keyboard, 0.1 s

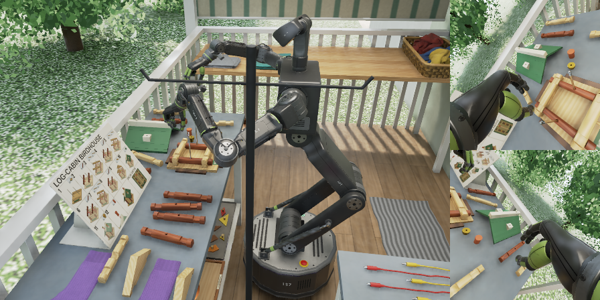R -182 708 1812, -22 97 -11, -89 -24 -39, 36, tips 15 21 125, 24 72 125, 7 73 125, -10 41 66, -21 39 60. L -228 753 1418, 0 100 -1, 77 -1 -64, 36, tips 15 -21 124, 23 -73 125, 6 -72 125, -10 -40 66, -21 -39 60. Base. Camera 942, -1 53 85, 100 3 0

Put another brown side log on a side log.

L> d1 f6 s15 e4 x1
